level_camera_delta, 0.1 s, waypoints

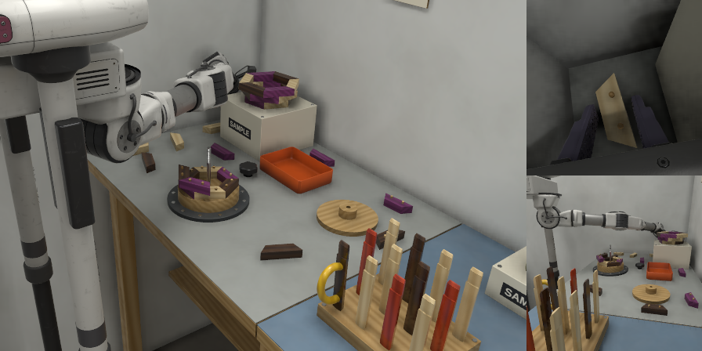R -13 708 1736, 46 82 35, 60 0 -80, 40. Base. Camera 1587, 2 47 88, 100 -5 0

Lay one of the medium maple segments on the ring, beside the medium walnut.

R500500500500501501460 B500500500
